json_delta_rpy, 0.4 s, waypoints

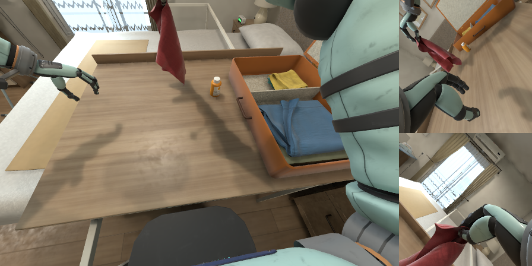R 751 15 305, 50 6 -86, 85 11 51, 0, tips 13 36 103, 18 45 105, 4 45 104. L 554 290 133, 2 -3 -100, -47 88 -4, 44, tips 12 -11 105, 18 -67 106, 4 -68 105. Base. Head -9 46. Camera 171 -10 429, 54 -11 -84, -15 -99 3

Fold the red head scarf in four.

{"right": {"position": {"x": -35.4, "y": 14.8, "z": 58.4}, "rotation": {"roll": -0.4, "pitch": 4.4, "yaw": 2.4}, "thumb": {"thumb_x": 1.9, "thumb_y": 11.8, "thumb_z": -4.9}, "index": {"index_x": -1.4, "index_y": -8.3, "index_z": -3.1}, "middle": {"middle_x": 0.1, "middle_y": -3.9, "middle_z": -2.0}}, "left": {"position": {"x": 0.4, "y": -0.2, "z": 0.4}, "thumb": {"thumb_x": 0.2, "thumb_y": 0.3, "thumb_z": 0.0}, "index": {"index_x": 0.0, "index_y": -0.2, "index_z": 0.0}, "middle": {"middle_x": 0.0, "middle_y": -0.1, "middle_z": 0.0}}, "base": {"forward": -0.1, "left": 0.0, "turn_left": 0.0}}
